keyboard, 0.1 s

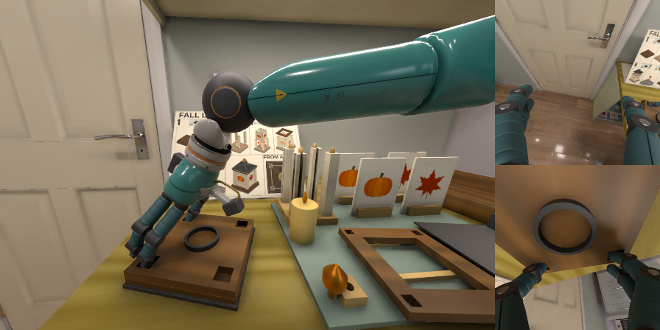R -131 180 247, -47 87 11, -31 -5 -95, 89, tips 0 -54 145, 12 53 146, -12 52 147. L -472 -102 117, -15 64 75, 98 -1 21, 126, tips 0 75 145, 12 -74 147, -12 -74 147. Base. Head 0 14. Camera 214, 0 24 97, 100 0 0

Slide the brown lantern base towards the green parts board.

R> d3 s1 e2 x4
